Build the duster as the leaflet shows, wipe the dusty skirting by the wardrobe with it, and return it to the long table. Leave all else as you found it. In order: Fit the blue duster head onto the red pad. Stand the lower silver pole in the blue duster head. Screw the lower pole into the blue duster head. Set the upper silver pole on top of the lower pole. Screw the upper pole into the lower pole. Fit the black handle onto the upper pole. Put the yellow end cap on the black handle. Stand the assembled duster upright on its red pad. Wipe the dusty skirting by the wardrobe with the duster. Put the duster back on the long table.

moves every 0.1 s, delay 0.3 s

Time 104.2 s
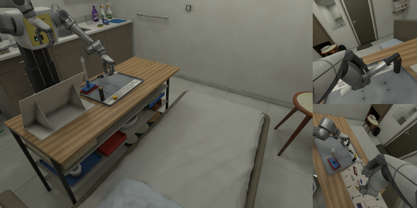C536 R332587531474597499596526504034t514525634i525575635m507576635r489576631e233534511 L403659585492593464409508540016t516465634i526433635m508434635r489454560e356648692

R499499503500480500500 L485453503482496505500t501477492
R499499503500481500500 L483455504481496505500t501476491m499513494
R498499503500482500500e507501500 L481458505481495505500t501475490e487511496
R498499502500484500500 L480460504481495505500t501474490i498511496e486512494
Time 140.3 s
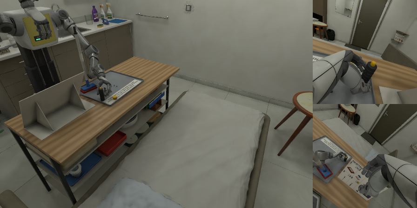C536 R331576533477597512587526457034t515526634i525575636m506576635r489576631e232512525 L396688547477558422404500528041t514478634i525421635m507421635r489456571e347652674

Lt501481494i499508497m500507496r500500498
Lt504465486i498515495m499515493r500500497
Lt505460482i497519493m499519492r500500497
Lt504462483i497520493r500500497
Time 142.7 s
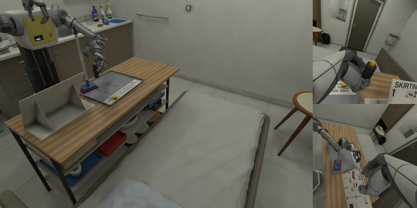C536 R331553532475597494594525524034t514526634i525575636m506576635r489576631e234512524 L391635552471558424407500536023t515469633i526430635m507429635r489454560e371627686

R499480500500483500500 L488443513500504500500t502465486e515464507
R499485500500487501500 L487443514500504500500t502465486e514462508
R499491501500493501500 L487444515500504500500t502465486e512462508
R499495501500497500500 L486445517500504500500t502465486i497518494m499517493e510463507
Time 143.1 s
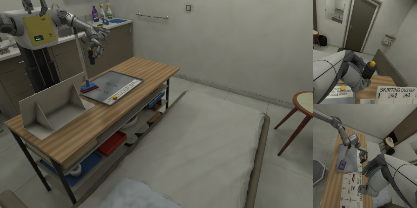C536 R331543531478597487584525548034t514526634i525575636m506576635r489576631e238512525 L387611556467558425409501541023t515469633i526430635m507429635r489454560e378612689

R499498502 L484445518500504500500t502465486e509462510
L482447519500504500500t502466486
L481447520500503500500t502466486
L480449522500504501500t502466486
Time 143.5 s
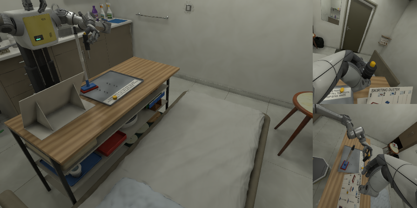C536 R331541531479597485580526554034t514526634i525575636m506576635r489576631e240512526 L381589563463558427411501545023t515469633i526430635m506429635r489454560e383597694

L478451524500504500500t502467486i497517494
L475459527501503500500t502467486
L472469530501503500500t502467486
L472480530t502466486i497518494m500517493e498483520
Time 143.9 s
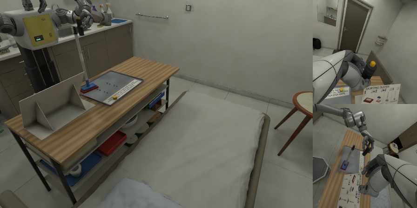C536 R331541531479597485580526554034t514526634i525575636m506576635r489576631e240512526 L373568572460557429413500549023t515469633i526430635m506429635r489454560e385582698

L474491528t502465486
L480500522500501500500t502465486
L487505514t502466486
L493505507t501466486
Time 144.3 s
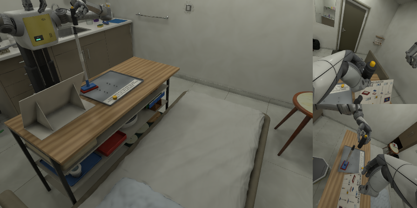C536 R331541531479597485580526554034t514526634i525575636m506576635r489576631e240512526 L362558584458558430414500551023t515469633i525430635m507429635r489454560e384575707

L497503503t501466486
Lt501466486
L498499501t501466486
Lt501466486
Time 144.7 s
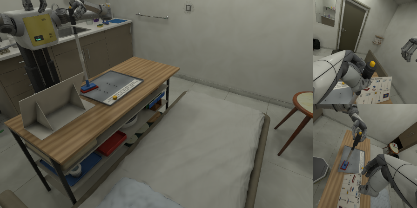C536 R332541531479597485580526554034t514526634i525575636m506576635r489576631e241512526 L358560588458558430414500552024t515469633i525430635m507429635r489454560e384576710

Lt501466486
Lt501466486
R499499501 Lt501466486
L499500500t501466486
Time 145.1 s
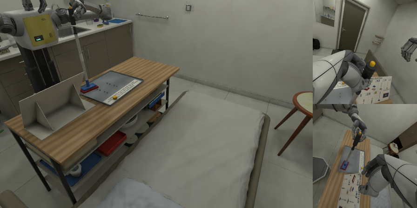C536 R332541531479597485580526554034t514526634i525575636m506576635r489576631e241512526 L358560588458558430415500552024t515469633i525430635m507429635r489454560e384576710

L498501499501500499500t501466486
L497502499502500499500t501466486
L497502499502500499500t501466486
L498501500502500499500t501466486
L498501501t501466486
Lt500466486
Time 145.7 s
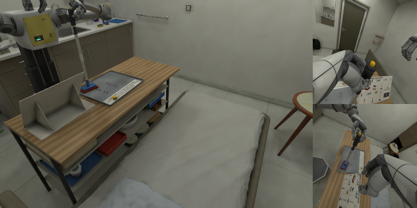C536 R332541531479597485580526554034t514526634i525575636m506576635r489576631e241512526 L358561587458560431415500552024t515469633i525430635m507429635r489454560e384575709

Lt500466486
Lt500466486
Lt500466486
Lt500466486
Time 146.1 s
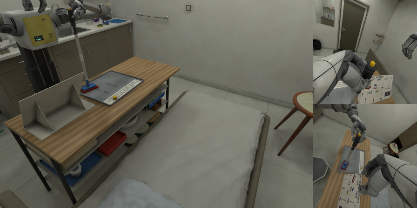C536 R332541531479597485580526554034t514526634i525575636m506576635r489576631e241512526 L357562587459561432415500552024t515469633i525430635m507429635r489454560e384575709

Lt500466486
Lt500466486
Lt500466486
L500501501t500467486m499516493
L500502500t500467486
L499503500t500466486
L499504501t500466486i498519493m500517493
Lt500465486
L499501501t500466486
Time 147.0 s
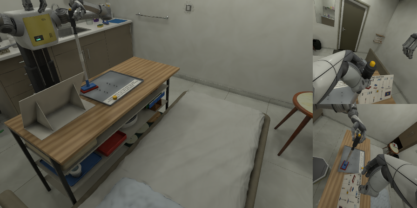C536 R332541531479597485580526554034t514526634i525575636m506576635r489576631e241512526 L358563587459561432415500552024t515469633i525430635m506429635r489454560e384575708

Lt500466486
Lt500466486i497518494
Lt500466486m498516493
Lt500466486
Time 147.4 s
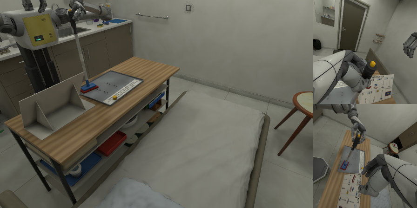C536 R332541531479597485580526554034t514526634i525575636m506576635r489576631e241512526 L358564587459561432415500552023t515469633i526430635m508429635r489454560e384576709

Lt499467486m499516493
L499501501t499467486
L499504501t499466486m500517493
L499509501t499466486
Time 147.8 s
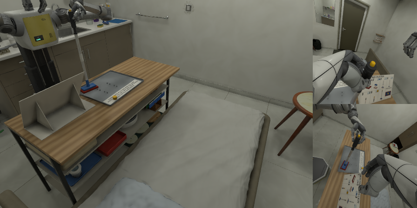C536 R332541531479597485580526554034t514526634i525575636m506576635r489576631e241512526 L358564587459561432415500552023t515469633i525430635m506429635r489454560e384576709

L499515501t499466486
L499518501t499466486m499516493
L498518501t499467486
L498515501t499467486
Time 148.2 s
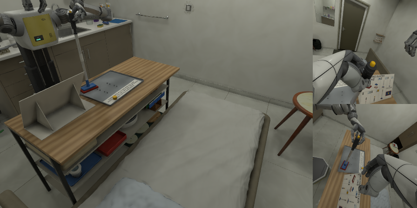C536 R331541531479597485580526554034t514526634i525575636m506576635r489576631e241512526 L358568587459561432415500552023t515469633i526430635m507429635r489454560e384579709

L499513501t499467487
L499512501t499466486
L500512500t504464484m498518492
L501509498t504463484i497519493
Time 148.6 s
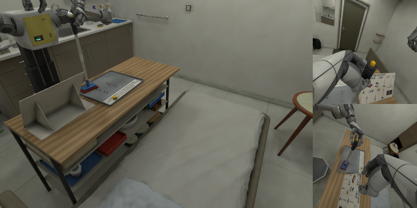C536 R331541531479597485580526554034t514526634i525575636m506576635r489576631e241512526 L357573587459560432415501552023t515469633i526430635m508429634r489454560e384584710

L501504498t504462483m498519492
L500498498t504462483i497520493
L499492500t505461482
L498488501t505461482
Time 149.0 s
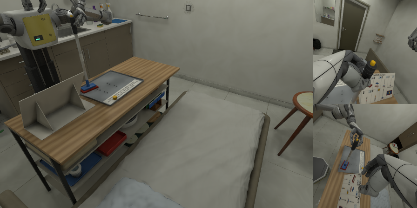C536 R331541531479597485580526554034t514526634i525575636m506576635r489576631e241512526 L358573587459560432415500552023t516468633i526429635m507429634r489454560e384584710

L498488502t504462483
L498493502t504463483
L498496501t504464484i497519493m500518492
Lt504464484i497518493
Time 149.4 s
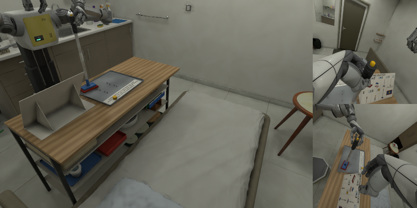C536 R332541531479597485580526554034t514526634i525575636m506576635r489576631e241512526 L358570587458561432415499552023t516468633i526430635m506429635r489454560e384581709

Lt504465485i497518494
L499498501t504465485
Lt504465485
Lt504465485i497517494m498517493
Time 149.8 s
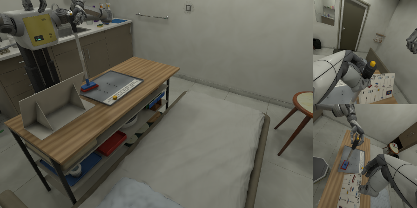C536 R332541531479597485580526554034t514526634i525575636m506576635r489576631e241512526 L358570587459561432415500552023t516469633i526430635m507429635r489454560e384581709

L498497502t504465485
L498497502t504465485
Lt504465485
Lt504465485i497518494
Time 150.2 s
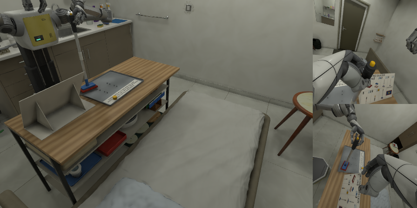C536 R331541531479597485580526554034t514526634i525575636m506576635r489576631e240512526 L357569587459561432415500552023t516468633i526429635m506429635r489454560e384581709

Lt504465485
Lt504465485
Lt504465485
Lt504465485
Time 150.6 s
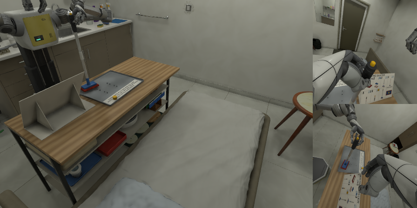C536 R332541531479597485580526554034t514526634i525575636m506576635r489576631e241512526 L357569587459561432415500552023t516468633i526429635m506429635r489454560e384581709

Lt504465485
Lt504465485
Lt504465485
Lt504465485
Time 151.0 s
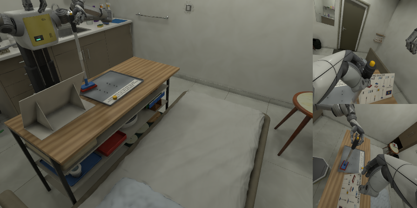C536 R332541531479597485580526554034t514526634i525575636m506576635r489576631e241512526 L357569587459561432415500552023t516468633i526429635m506429635r489454560e384581709

Lt504465485
Lt503465485
Lt503465485
Lt503465485
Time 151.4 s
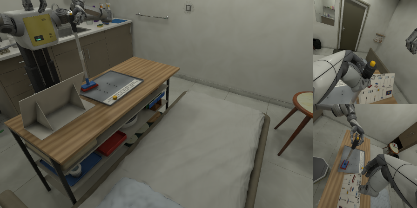C536 R332541531479597485580526554034t514526634i525575636m506576635r489576631e241512526 L357569587459561432415500552023t516468633i526429635m506429635r489454560e384581709

Lt503465485
Lt503465485
Lt503465485
Lt503465485
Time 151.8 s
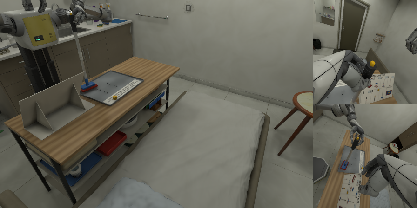C536 R332541531479597485580526554034t514526634i525575636m506576635r489576631e241512526 L357569587459561432415500552023t516468633i526429635m506429635r489454560e384581709

Lt503465485
Lt503465485
Lt503465485
Lt503465485
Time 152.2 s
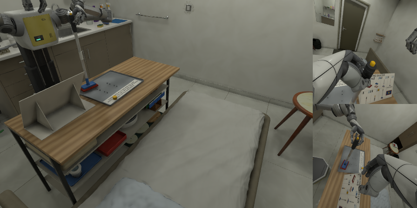C536 R332541531479597485580526554034t514526634i525575636m506576635r489576631e241512526 L357569587459561432415500552023t516468633i526429635m506429635r489454560e384581709

Lt503465485
Lt503465485m500518492
Lt503465485
Lt503465485
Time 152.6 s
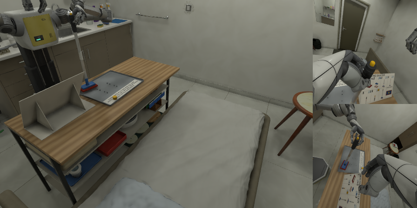C536 R332541531479597485580526554034t514526634i525575636m506576635r489576631e241512526 L357569587459561432415500552023t516468633i526429635m506429635r489454560e384581709

Lt502465485
Lt502465485
Lt502465485
Lt502465485
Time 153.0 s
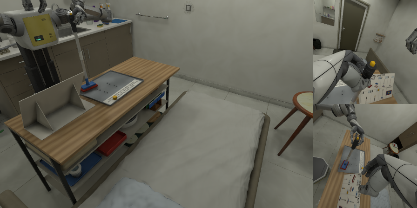C536 R332541531479597485580526554034t514526634i525575636m506576635r489576631e241512526 L357569587459561432415500552023t516468633i526429635m506429635r489454560e384581709

Lt502465485
Lt502465485
Lt502465485
Lt502465485
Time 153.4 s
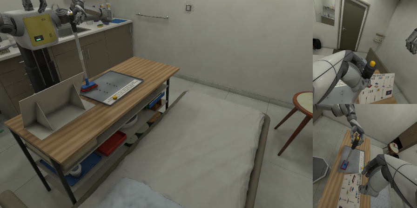C536 R332541531479597485580526554034t514526634i525575636m506576635r489576631e241512526 L357569587459561432415500552023t516468633i526429635m506429635r489454560e384581709

L499499501t502465485
L499501501t502465485
L499503501t502465485
L498505501t502465485
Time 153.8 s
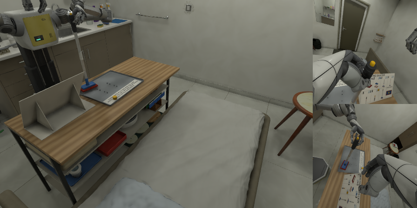C536 R332541531479597485580526554034t514526634i525575636m506576635r489576631e241512526 L357569587459561432415500552023t516468633i526429635m506429635r489454560e384581709

L498506501t501479493i499510497m500510496
L499505501t500498500i500501500m500501500
L499503501t500501500i500499500m500499500
hold
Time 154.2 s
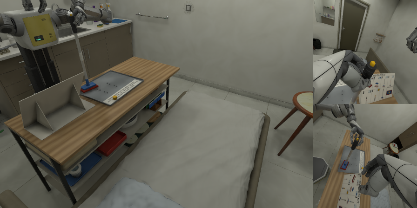C536 R332541531479597485580526554034t514526634i525575636m506576635r489576631e241512526 L357572587459561432415500552024t515469633i526429635m506429635r489454560e384583709

Lt500500499i500499500m500499500
Li500499500
L500499502t500503500i500496500m500496500
L500498503t499509501i500492500m500491500r500502505
